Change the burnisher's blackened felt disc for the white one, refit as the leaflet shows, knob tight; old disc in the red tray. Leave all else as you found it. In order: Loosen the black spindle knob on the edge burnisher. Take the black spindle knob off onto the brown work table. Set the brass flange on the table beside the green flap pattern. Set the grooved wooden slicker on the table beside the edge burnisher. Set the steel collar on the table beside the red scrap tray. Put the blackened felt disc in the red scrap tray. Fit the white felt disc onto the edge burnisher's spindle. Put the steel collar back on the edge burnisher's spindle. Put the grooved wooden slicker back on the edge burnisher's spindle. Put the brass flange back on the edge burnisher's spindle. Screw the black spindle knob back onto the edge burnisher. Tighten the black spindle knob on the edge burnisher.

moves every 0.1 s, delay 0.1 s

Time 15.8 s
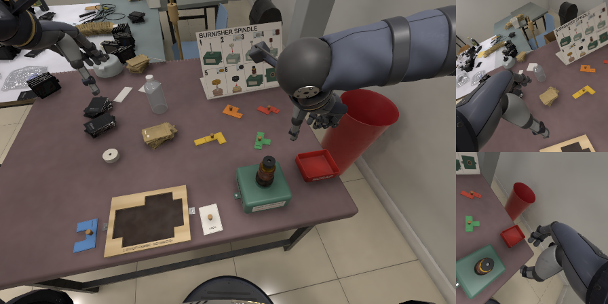C553 R539593334500600499585500552050t515514624i524579625m506579625r490540567l479539560e594518302 L423572356528595510526502403096t515512623i521394624m504394625r487393622l472396602e366543268 E502553

R474542510501518500500 L464539495501494494500
R478543509501516500500 L465538496501494495500
R484539506500512500500e472525516 L466538496501494495500
R492531503e483517509 L467537495501494494500
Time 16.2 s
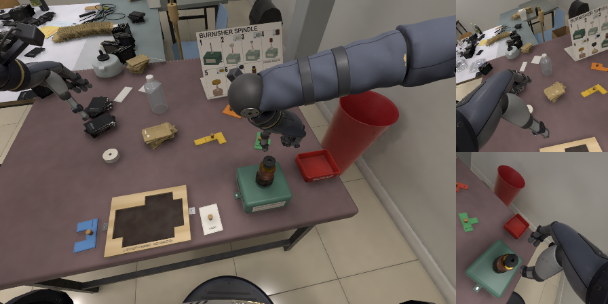C553 R531611337501600499594499533050t515514624i524579625m506579625r490540567l479539560e578530312 L408589355535593513534500406096t515512623i521394624m504394625r487393622l472396602e363548254 E502553

R498520501 L471532495501495495500
L478524496501496497500
L486515498501497498500
hold
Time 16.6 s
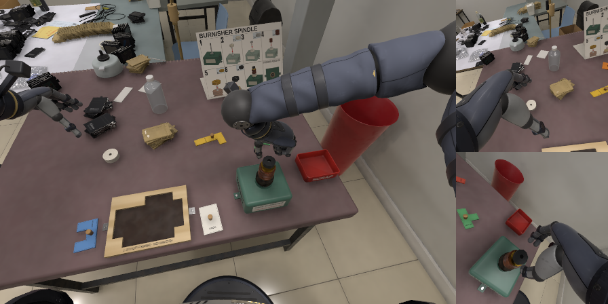C553 R530614338500600500594500533050t515514624i524579625m506579625r490540567l479539560e576533314 L400598354539591516539500408096t515512623i521394624m504394625r487393622l472396602e361549248 E502553

R500500500 L499501500
hold
hold
R501508499t500502500i500499500m500499500r500500499
R501516499t500509499i499496499m500496499r500500498l500500499
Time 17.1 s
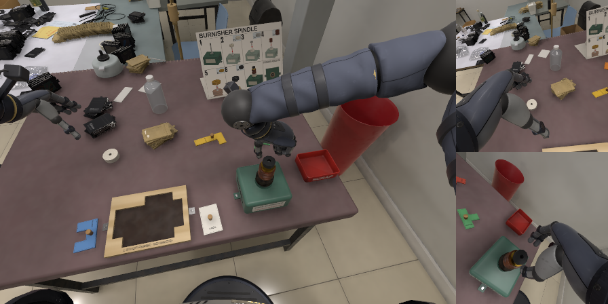C553 R530614338500600500594500533050t515514624i524579625m506579625r490540567l479539560e576534314 L399599354539591517540500408096t515512623i521394624m504394625r487393622l472396602e361549248 E502553

R502520500t500504500i500498500m500498500r500500499l500499500
R502521500t500510499i500495500m500495499r500500498l500500498
R501517499t500497500i500500501m500500501r500500501l500500501
R500512499t500501500i500497500m500497500l500500501
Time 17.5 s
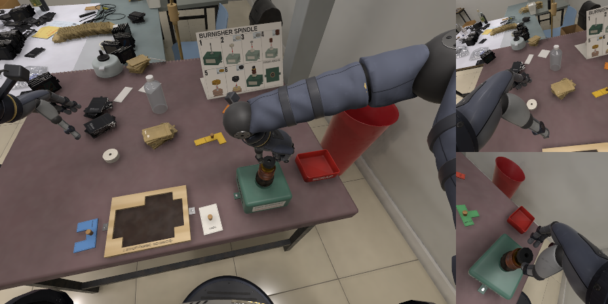C553 R531623337500600500594500533037t515523624i524575625m506575625r490540565l479539558e575539315 L399599354539591517540500408096t515512623i521394624m504394625r487393622l472396602e361549248 E502553

R501507500t500498501i500490500m500489501
R501504500t500499501i500487500m500488500
Rt500501500i500497500m500498500
R499501500t501512498i499498499m500498498r500500499l500500499
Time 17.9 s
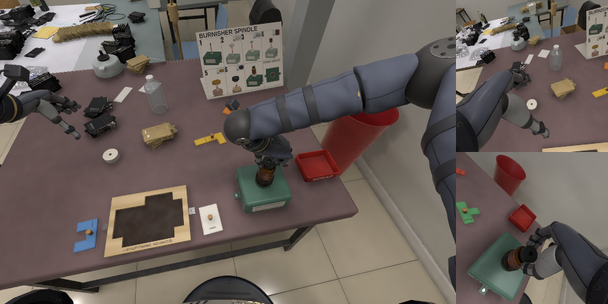C553 R531626338500600500594500533032t515520625i524567626m506567626r490540566l479539560e575541315 L399598354539591517539500408096t515512623i521394624m504394625r487393622l472396602e361549248 E502553

Rt502525494i499492497m500493496r500500497l501500497
Rt503534488i498485494m500486493
R500500500500497500500t503531489i498484494r500500497l501501497
R501500501500477500500t504532488i498481494m499483493r500500497e508489497
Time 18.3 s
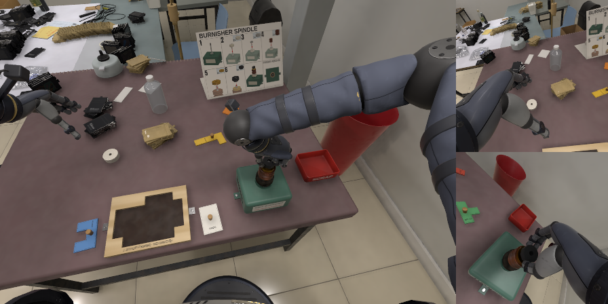C553 R531626337500600500594500535028t515525624i524568625m506568624r490540563l479539557e575541315 L399599354539591517539500408096t515512623i521394624m504394625r487393622l472396602e361549248 E502553

R501499501500457501500r500500497l500500498
R501499501500448501500r500500497l500500498e527480489
R500500500500446500500e536489486
R500500500500445500500t504533488i497483494m500485494r500501497l500501498e549504480
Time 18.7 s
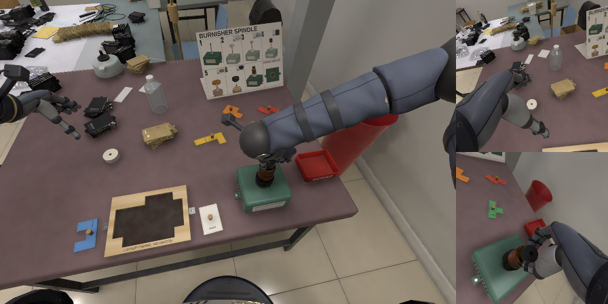C553 R531626338500600499556500583027t515524624i525567625m505566624r490540560l479540554e587534311 L399598354539591517539500408096t515512623i521394624m504394625r487393622l472396602e361549248 E502553

R500500500500446501500e558515473
R500500500501446501500
R500500499501446500500r499501499l500501498
R500500499500448500500
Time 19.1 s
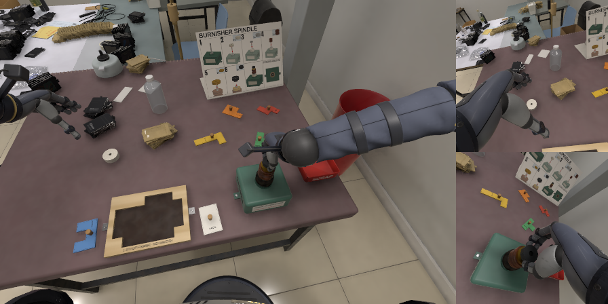C553 R530626338500600500477500597027t516524624i524567625m506567624r490541558l479541552e606536299 L399598354539591517539500408096t515512623i521394624m504394625r487393622l472396602e361549248 E502553

R499500499499451500500e498468493
R500500499500464501500t503533488m500485494r500501499
R500500500500480501500
R500500499500489500500e490488503
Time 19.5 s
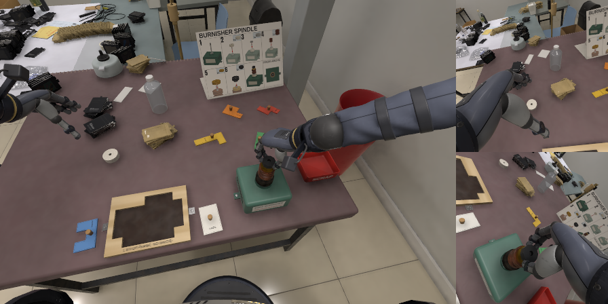C553 R531626337500600500423500564028t515524624i524567625m506567625r490542556l478541551e604524298 L399598354539591517540500408096t515512623i521394624m504394625r487393622l472396602e361549248 E502553

R500500499500491500500e493493502
R501500499499491500500e496496501
R500500499499492500500e498499501
R501500500500492500500e502503500
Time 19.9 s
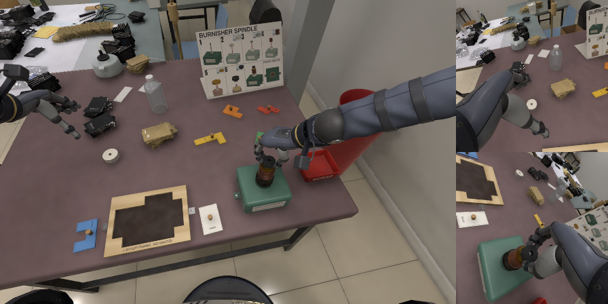C553 R531626337500600500416500554027t515525624i524567625m506567625r490542556l478541551e602522298 L399598354539591517540500408096t515512623i521394624m504394625r487393622l472396602e361549247 E502553

R500500499500491500500
R500500500500490500500
R500500499500490500500
R500500499500490500500
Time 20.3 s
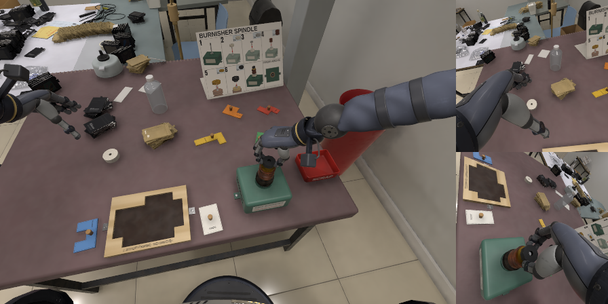C553 R531626338500600500409500542027t515524624i524567625m506567625r490542556l478541551e608530297 L399598354539591517540500408096t515512623i521394624m504394625r487393622l472396602e361549248 E502553

R500500499500488500500
R500500500500479500500e515540494
R501500500500470500500
R501500499500464501500
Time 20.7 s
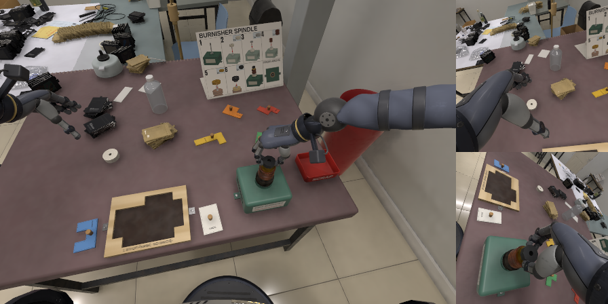C553 R531626338501600500402501518027t515524624i524567625m506567625r490542556l478541551e613544295 L399598354539591517539500408096t515512623i521394624m504394625r487393622l472396602e361549248 E502553

R501500500500456500500e484522514
R500500500500449500500
R500500500500446500500e464511525
R501500499500446500500
